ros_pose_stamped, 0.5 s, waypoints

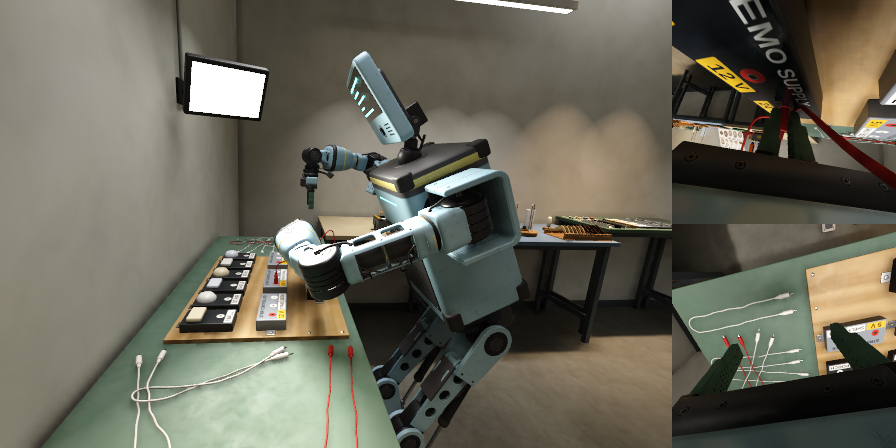R 354 -507 219, 0 0 -100, 0 100 0, 110. L 353 -185 59, -37 -63 -68, 86 -51 1, 11. Base. Camera 454 923 443, -15 -97 -21, -99 14 5
right_pose: {position: {x: 0.3539, y: -0.5066, z: 0.2191}, orientation: {x: -0.001, y: 1.000, z: 0.000, w: 0.000}}
right_gripper: {position: 0.1100}
left_pose: {position: {x: 0.3530, y: -0.1852, z: 0.0590}, orientation: {x: 0.798, y: 0.452, z: -0.345, w: 0.199}}
left_gripper: {position: 0.0106}
base: {forward: 0.0000, left: 0.0000, turn_left: 0.000}

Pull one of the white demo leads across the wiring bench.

right_pose: {position: {x: 0.3538, y: -0.5065, z: 0.2188}, orientation: {x: -0.001, y: 1.000, z: 0.000, w: 0.000}}
left_pose: {position: {x: 0.3531, y: -0.1850, z: 0.0590}, orientation: {x: 0.798, y: 0.452, z: -0.345, w: 0.199}}
left_gripper: {position: 0.0266}
base: {forward: 0.0001, left: 0.0000, turn_left: 0.000}
